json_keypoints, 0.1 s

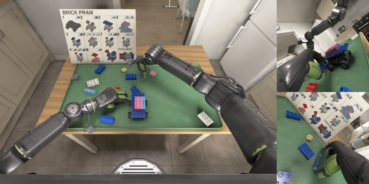R 621 -17 48, 0 0 -100, 94 34 0, 55, tips 15 -1 124, 15 95 125, 7 44 74, -10 40 66, -21 39 59. L 422 69 49, 35 -61 -71, -35 62 -70, 12, tips 15 -33 124, 24 -60 125, 6 -60 125, -10 -40 66, -22 -39 59. Base. Head 0 55. Camera 95 1 593, 57 0 -82, 0 -100 0
{"right": {"points": [621.1, -16.6, 167.5, 586.0, -29.4, 47.5, 656.6, -4.2, 47.6], "thumb": [14.6, -0.8, 124.4], "index": [15.2, 94.6, 125.2], "middle": [6.5, 43.8, 74.1], "ring": [-9.9, 40.1, 65.7], "little": [-21.3, 39.0, 59.5]}, "left": {"points": [379.7, 141.5, 134.9, 416.2, 78.9, 38.0, 427.6, 59.0, 60.4], "thumb": [14.9, -32.9, 124.3], "index": [23.8, -59.9, 124.9], "middle": [6.4, -60.1, 124.9], "ring": [-9.8, -40.1, 66.0], "little": [-21.5, -39.4, 59.2]}, "base": [0.0, 0.0, 0.000], "head": [0.000, 0.961]}

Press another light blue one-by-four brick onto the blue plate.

{"right": {"points": [621.1, -16.7, 150.2, 585.9, -29.7, 30.2, 656.9, -4.3, 30.3], "thumb": [14.7, -0.8, 124.5], "index": [15.7, 94.0, 125.5], "middle": [6.5, 43.8, 74.2], "ring": [-10.0, 40.4, 66.0], "little": [-21.2, 39.3, 58.8]}, "left": {"points": [379.9, 141.6, 134.8, 416.5, 78.8, 38.1, 427.6, 59.2, 60.2], "thumb": [15.4, -33.5, 123.8], "middle": [6.2, -59.6, 124.6], "ring": [-9.9, -40.3, 66.0], "little": [-21.6, -39.5, 59.8]}, "base": [0.0, 0.1, 0.000], "head": [0.002, 0.960]}
